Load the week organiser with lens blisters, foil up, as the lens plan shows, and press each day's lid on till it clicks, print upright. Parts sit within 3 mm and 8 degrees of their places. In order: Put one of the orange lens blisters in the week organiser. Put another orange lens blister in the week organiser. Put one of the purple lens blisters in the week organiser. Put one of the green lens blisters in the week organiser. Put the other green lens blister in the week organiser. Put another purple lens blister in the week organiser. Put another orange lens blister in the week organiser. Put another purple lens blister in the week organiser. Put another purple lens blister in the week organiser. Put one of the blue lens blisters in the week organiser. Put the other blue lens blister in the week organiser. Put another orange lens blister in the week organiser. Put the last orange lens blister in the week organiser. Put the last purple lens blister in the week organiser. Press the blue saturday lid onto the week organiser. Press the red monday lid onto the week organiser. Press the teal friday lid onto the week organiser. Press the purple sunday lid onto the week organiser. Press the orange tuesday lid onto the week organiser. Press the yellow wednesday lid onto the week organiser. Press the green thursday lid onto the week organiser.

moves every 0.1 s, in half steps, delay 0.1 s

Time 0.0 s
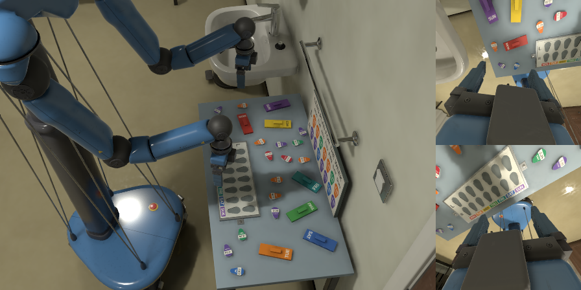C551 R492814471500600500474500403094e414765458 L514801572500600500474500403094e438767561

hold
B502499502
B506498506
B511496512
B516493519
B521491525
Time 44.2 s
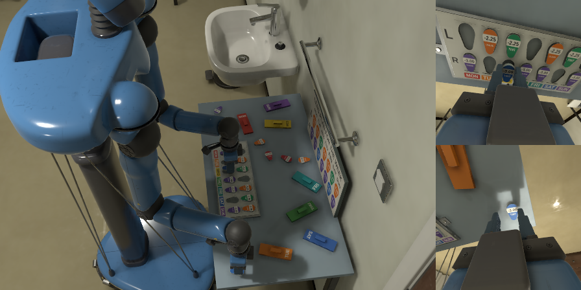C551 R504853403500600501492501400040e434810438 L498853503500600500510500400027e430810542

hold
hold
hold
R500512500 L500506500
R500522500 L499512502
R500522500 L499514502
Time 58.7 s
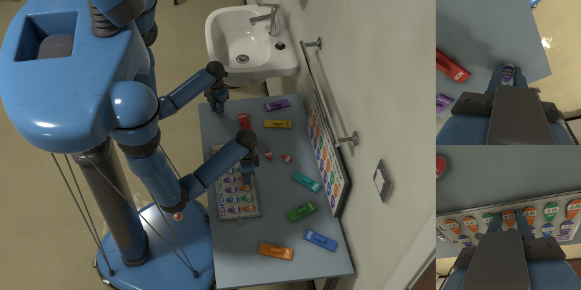C551 R513857494500600500511500401034e452809443 L486858583500600500419500559027e422809536

R501474498500502500492 L501474498500498500500
R509472488500504500500 L502464488500488500500
R522476476500506500500 L504462472500474500500
R540484457500510500500 L507474447500452500500
R554490441500516500500 L511486427500432500500
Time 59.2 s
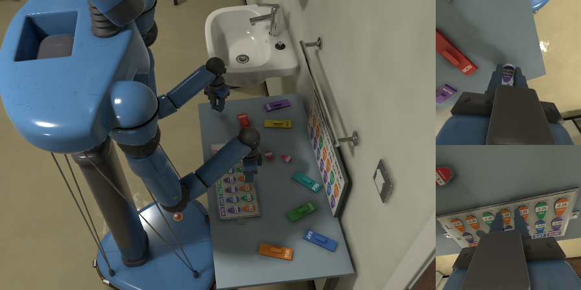C551 R518851489500600500506500400026e454809443 L487850576500600500408500540027e420809536

R562494434500518500500 L513494420497422501500
R564494432498518499500 L514496418497420501500
R564496432498518499500 L515496416498418499500
R564496432498518499500 L513498415498418499500
R564498432498518499500 L513500415498420499500
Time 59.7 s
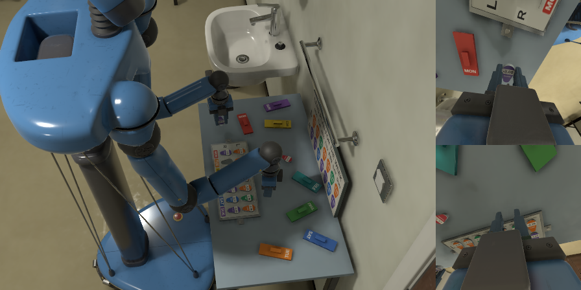C551 R535850470500600500489500401026e462807442 L490849554500600501406500466027e414808539

R564498432500518500500 L513500415498420499500
R564498432500518500500 L515500416498418499500
R564500432498518499500 L515502416498418499500
R562502432499518497500 L515504416497418501500
R566502429499520497500 L515506416497420501500
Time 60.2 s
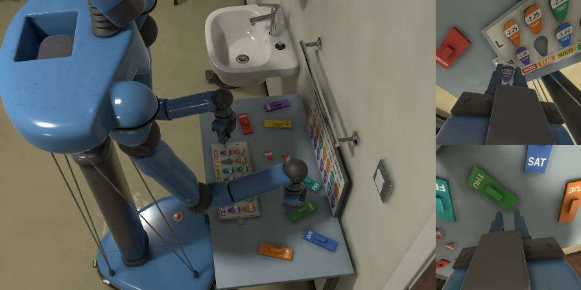C551 R551850453499600500473500404026e472804440 L494849533500600501449501414027e416809543

R571502424500522500500 L514508418498422499500
R574504423500520500500 L512510428498430499500
R568508427498518499500 L509510448498450499500
R554508441498516499500 L505512470498472499500
R536508460499512497500 L502516488498488499500
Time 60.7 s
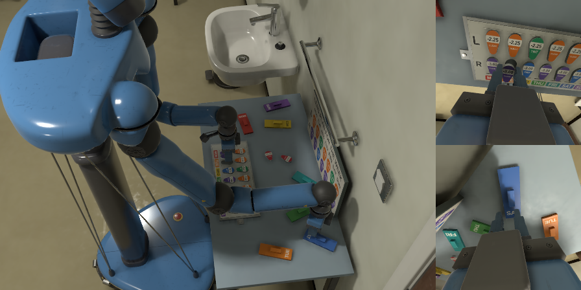C551 R570851433499600500456500410026e489796435 L497851515500600501507501400027e424810544

R521506478501506498500 L501516498
R507502492
hold
R500500500498500499500
hold
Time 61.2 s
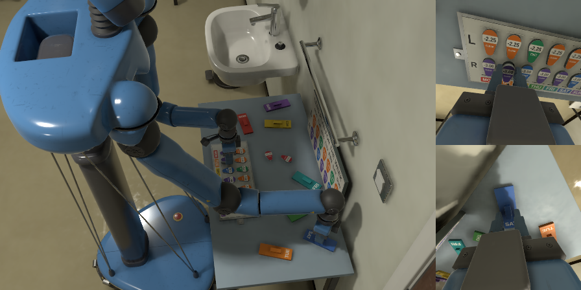C551 R574853429500600500452500412026e494793432 L497854514501600500510500400027e424810544

hold
R500510500 L500506500
R500520500 L500512500
R500522500 L500514500
R500516500500502500482 L500514500500500500510
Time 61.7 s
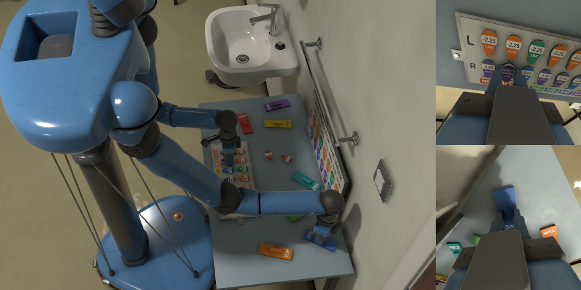C551 R574856429500600500452500412026e495792432 L497856514500600500510500400027e424810544

R500508500 L500508500500500500507
hold
hold
hold
hold
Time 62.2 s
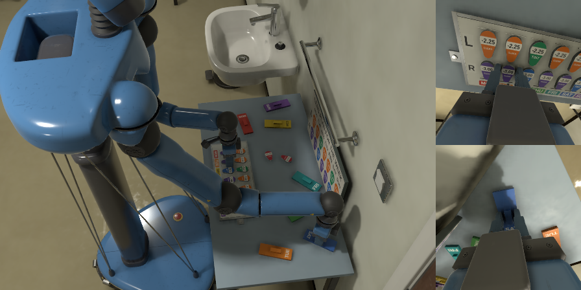C551 R574857429500600500452500413026e495792432 L497857514500600500510500400034e424810544

hold
hold
hold
hold
R499498502 L498498499
R500486500 L498486499
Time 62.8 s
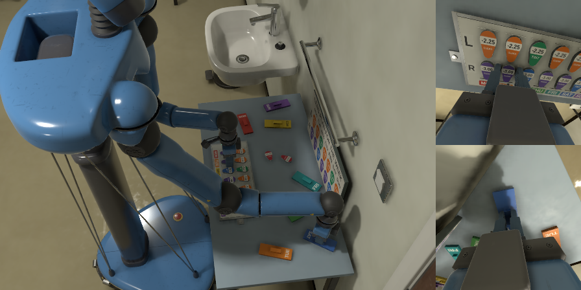C551 R574857429500600500452500413013e495792432 L497857514500600500510500400034e424810544

R497472501500498500504 L499474502500502500492
R486458508500496500500 L503472508500506500500
R472452517500494500500 L506478517500514500500
R449464532500488500500 L511484532500526500500
R427482547500480500500 L517488545500536500500
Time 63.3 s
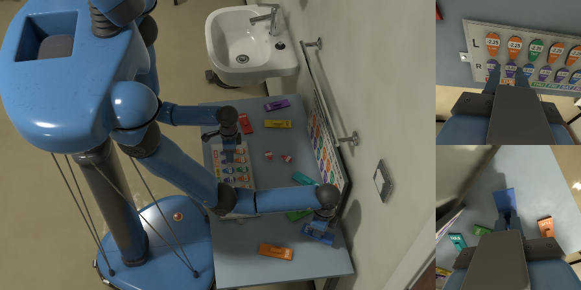C551 R568847433501600500456500410013e488797434 L498851518500600499498499400034e424810544

R410494556501476503500 L519490556502544501500
R402496561501476503500 L521492562502550501500
R401498563499476502500 L521496562501552498500
R399500562499474502500 L521498562501552498500
R399500562501474503500 L521498564503550499500
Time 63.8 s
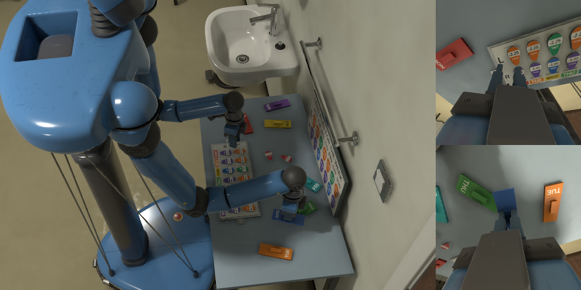C551 R545846447501600499476500403013e470805438 L504850533500600499458499409026e426810542

R399502562502474501500 L523500564502550501500
R399504564502474501500 L523502564502552501500
R401508563499474502500 L523502562503552499500
R407510559499476502500 L521502562503552499500
R419512550502478501500 L521504562500552500500
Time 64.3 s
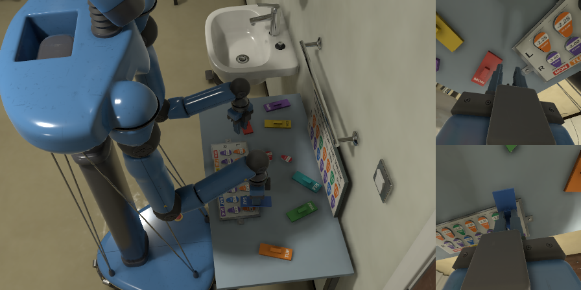C551 R518847464500600499500499400013e448810437 L510850550500600500421500439026e432810542

R441514537502484501500 L521508557500548500500
R461518524502490501500 L518510549503542499500
R481520512 L514510537503530499500
R494518504 L509508523500518500500
R500510500 L505504510500508500500
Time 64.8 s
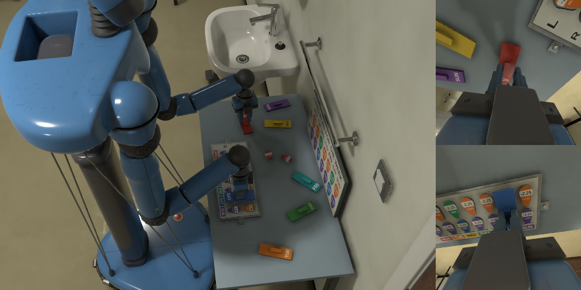C551 R506852471500600500510500400013e438810433 L514852564500600499404500474026e439809544

R500504500
hold
hold
R500506500 L498504499
R502514501 L500508500
R502516501 L500510500
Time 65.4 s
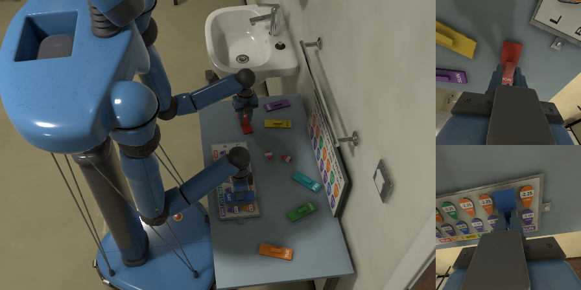C551 R506853471500600500510500400013e438810433 L515853564500600500403500475026e439809544

R500514500 L500510500
R500514500 L498510499
R498516499 L500508500
R500516500 L502506501
L502506501
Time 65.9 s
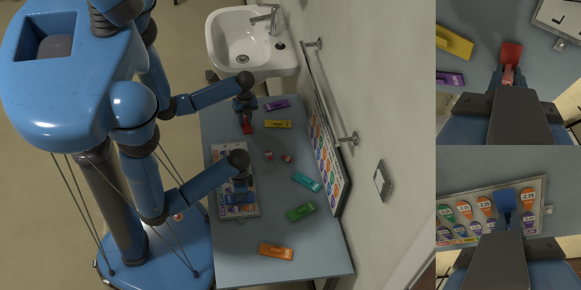C551 R507855471500600500510500400013e438810433 L514856564500600500403500475026e438809544

R500508500 L503508499
R500502500500500500510 L503506499500502500482
R500500500500500500509 L502502501
hold
hold
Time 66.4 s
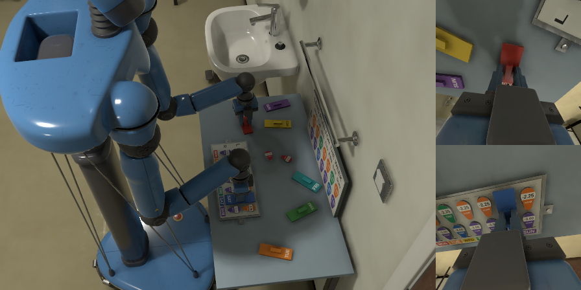C551 R507855471500600500510500401013e438810433 L515857564500600500403500475026e438810544

L498500499
hold
R500498500 L500498500
R500486500 L500486500
R502474501500500500504 L501472498500498500504
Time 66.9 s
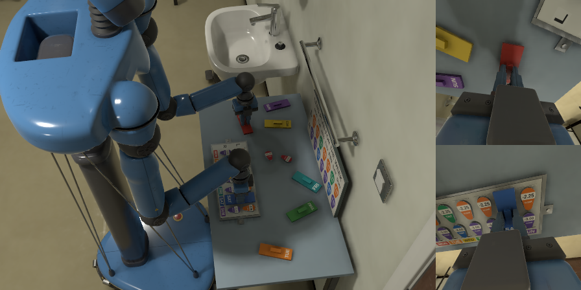C551 R507855471500600500510500400022e438810433 L514857564500600500403500475013e438810544

R514470503500504500500 L495458490500488500500
R531474508500512500500 L491450477500476500500
R556482515499520502500 L484464458500456500500
R579490522499528502500 L479484438499436502500
R598492529500534500500 L475496426499422502500
